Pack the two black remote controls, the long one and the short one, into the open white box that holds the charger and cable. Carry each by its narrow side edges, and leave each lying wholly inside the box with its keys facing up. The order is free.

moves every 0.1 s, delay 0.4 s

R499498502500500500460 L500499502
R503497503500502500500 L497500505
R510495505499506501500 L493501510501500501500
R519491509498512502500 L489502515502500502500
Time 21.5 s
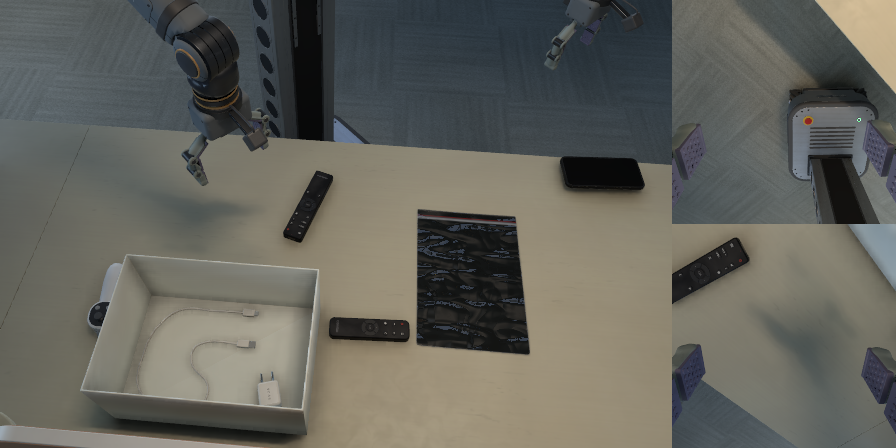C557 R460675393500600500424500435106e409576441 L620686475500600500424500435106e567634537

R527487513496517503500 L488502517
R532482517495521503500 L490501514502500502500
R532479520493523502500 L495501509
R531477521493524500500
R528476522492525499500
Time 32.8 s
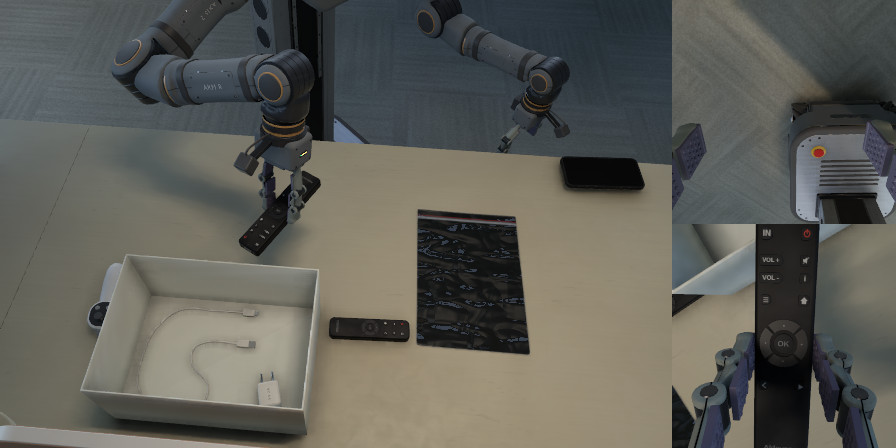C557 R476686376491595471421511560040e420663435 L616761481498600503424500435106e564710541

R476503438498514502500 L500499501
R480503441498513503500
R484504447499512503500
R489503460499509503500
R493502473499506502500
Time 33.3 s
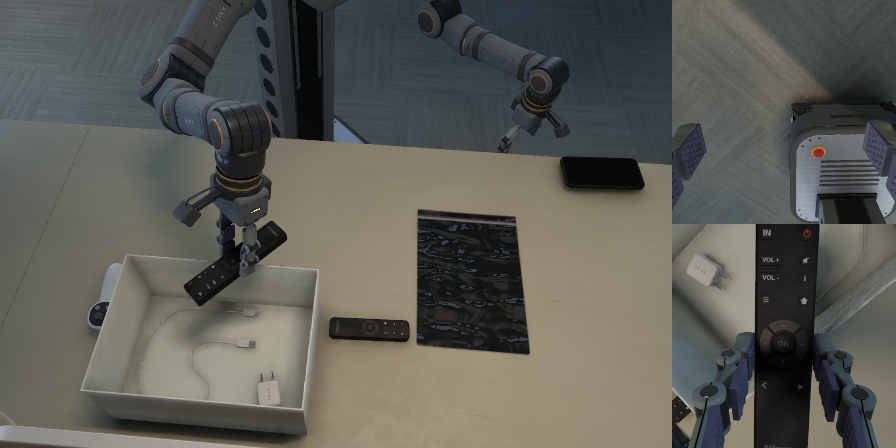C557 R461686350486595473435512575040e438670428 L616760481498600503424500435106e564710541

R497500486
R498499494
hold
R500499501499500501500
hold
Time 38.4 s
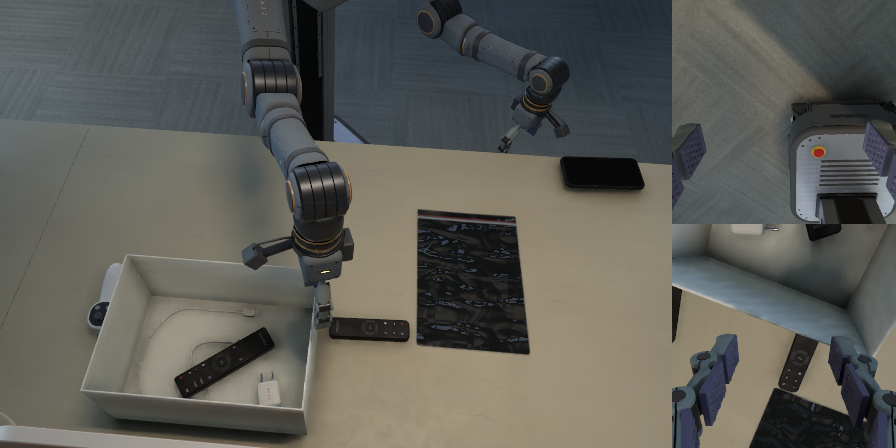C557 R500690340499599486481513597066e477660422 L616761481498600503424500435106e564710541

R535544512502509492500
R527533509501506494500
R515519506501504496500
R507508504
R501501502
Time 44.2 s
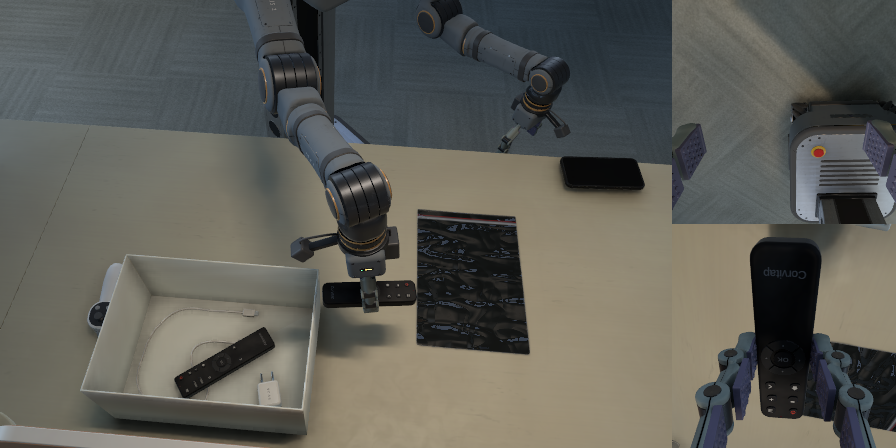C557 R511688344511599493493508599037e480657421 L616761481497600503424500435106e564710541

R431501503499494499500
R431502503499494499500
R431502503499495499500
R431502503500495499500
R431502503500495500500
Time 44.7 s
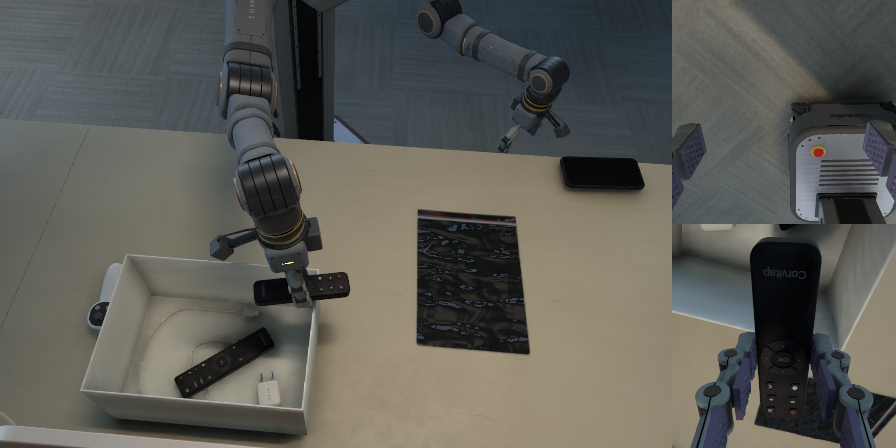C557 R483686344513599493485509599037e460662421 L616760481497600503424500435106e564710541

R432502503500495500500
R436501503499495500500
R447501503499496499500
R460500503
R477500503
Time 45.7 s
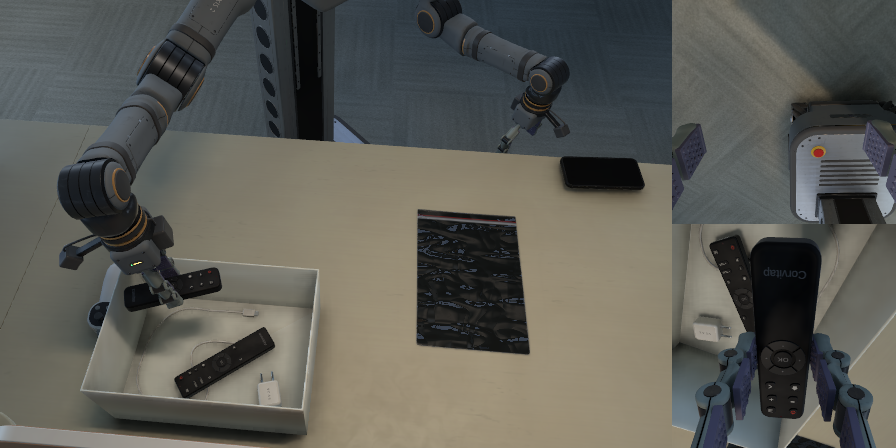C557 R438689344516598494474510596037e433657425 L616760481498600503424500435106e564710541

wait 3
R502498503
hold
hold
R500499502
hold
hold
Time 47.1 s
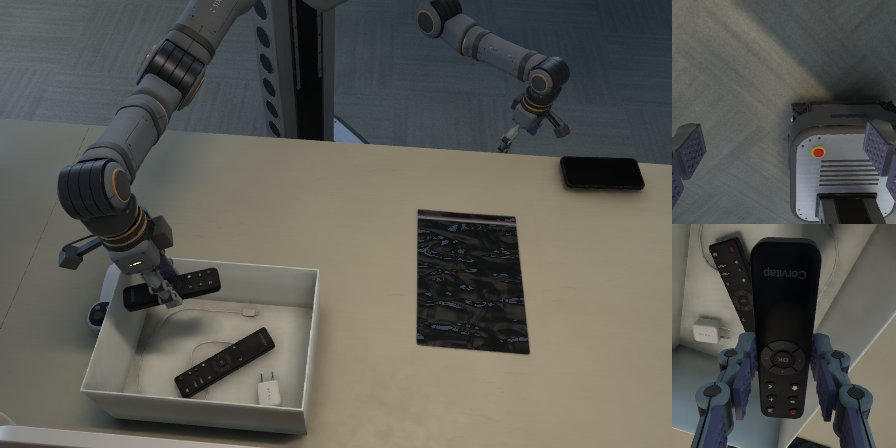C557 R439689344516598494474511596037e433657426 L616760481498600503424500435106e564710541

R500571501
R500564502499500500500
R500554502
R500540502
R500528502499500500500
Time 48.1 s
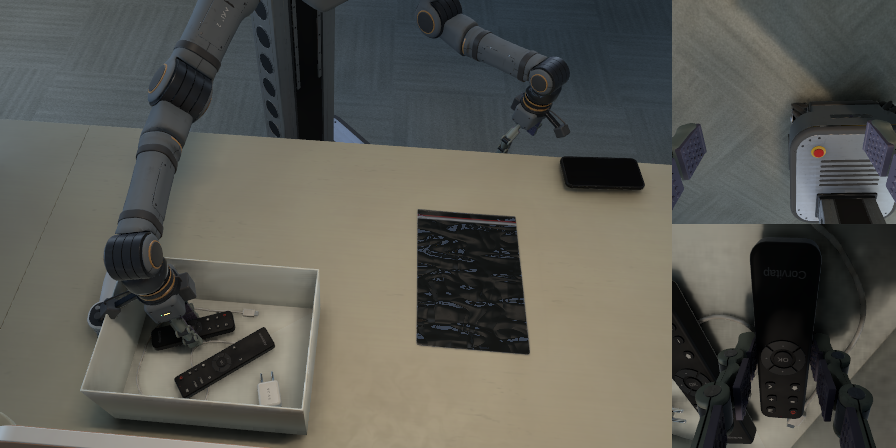C557 R438731344517598493473512596037e434670430 L616760481498600503424500435106e564710541

hold
hold
hold
hold
R500488502
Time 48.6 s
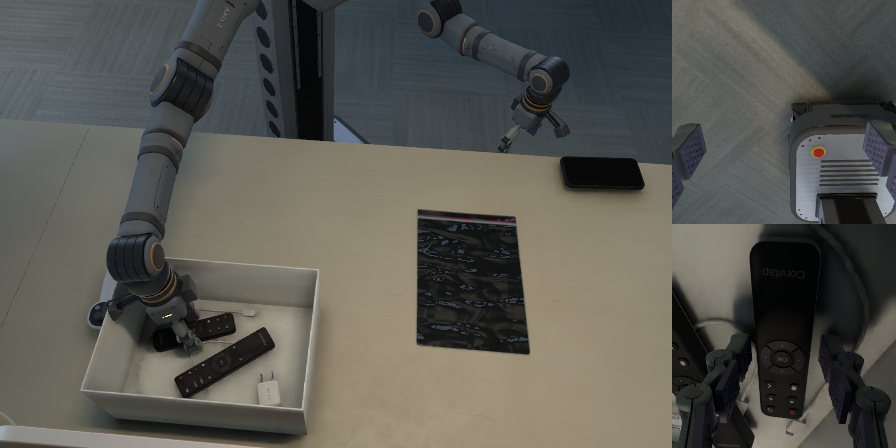C557 R438731344516598492473512596052e434670430 L616761481498600503424500435106e564710541

R501475501
R503455499500500499500
R506440497501500497500
R510430498502500496500
R515428501502501494540
R518429509502501493540
R520431517502502492540
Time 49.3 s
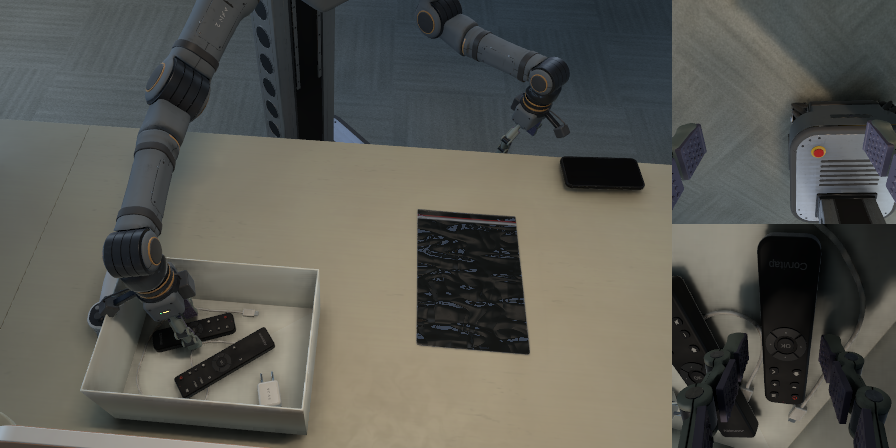C557 R439723343517598492473512596052e432667429 L615760481498600503424500435106e564710541

R520433525503501492540
R520438530503501492534
R518448528503501493500
R514462523502501495500
R508477515
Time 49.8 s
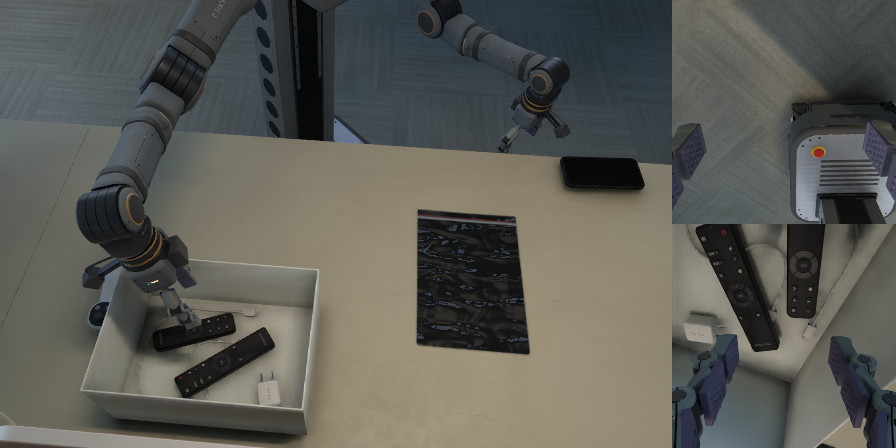C557 R445694345525597494476512596079e430660428 L616761481498600503424500435106e564710541

R504489508501500498500
hold
hold
hold
hold
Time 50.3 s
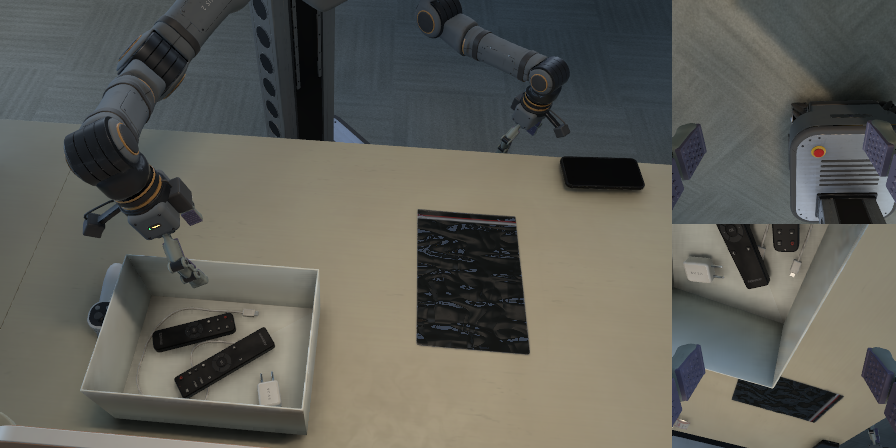C557 R451677354532595496478511597106e424656430 L616760481498600503424500435106e564710541

hold
hold
hold
hold
hold
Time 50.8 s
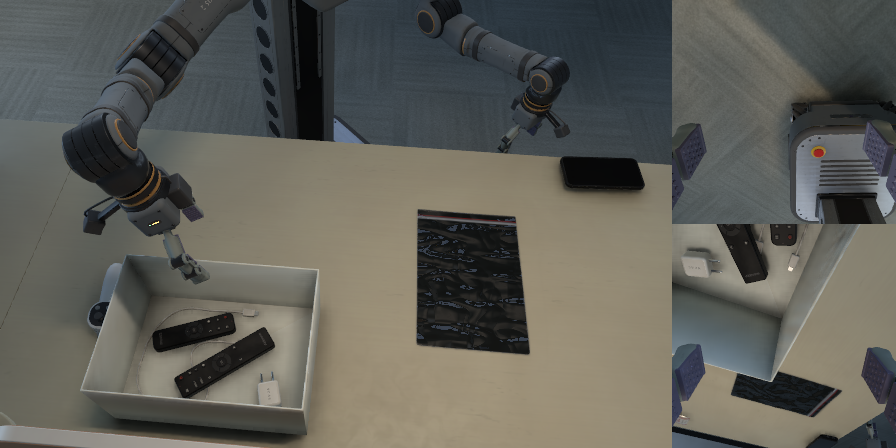C557 R451676354533594497478511597106e425656430 L616760481498600503424500435106e564710541

hold
hold
hold
hold
hold
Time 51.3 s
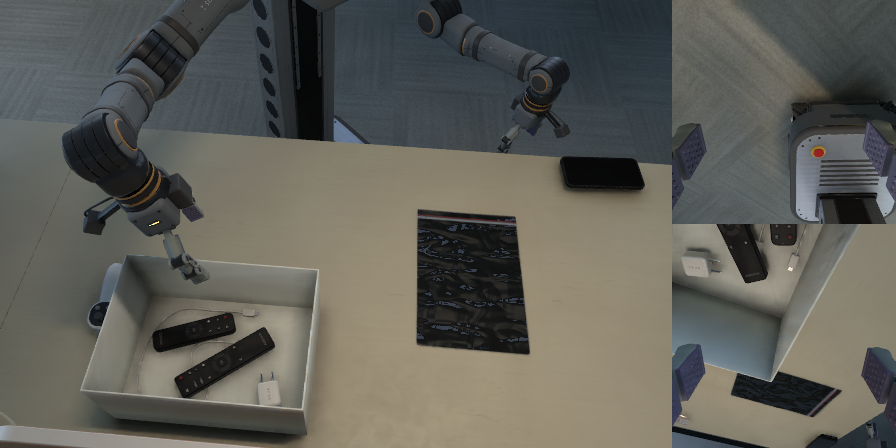C557 R451677354533594497478511597106e425656430 L616760481498600503424500435106e564710541

done
